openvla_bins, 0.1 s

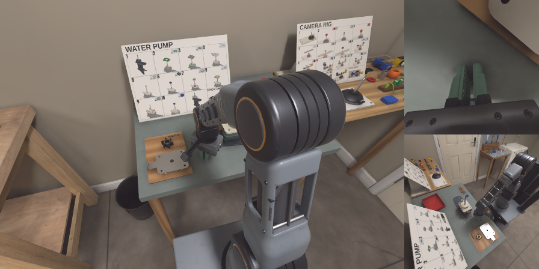R 16 72 706, 0 66 75, -87 -37 33, 9. Base. Head -14 49. Camera 590, 0 -66 -75

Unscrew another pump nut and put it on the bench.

128 128 128 128 128 128 54 128 128 128 128 128
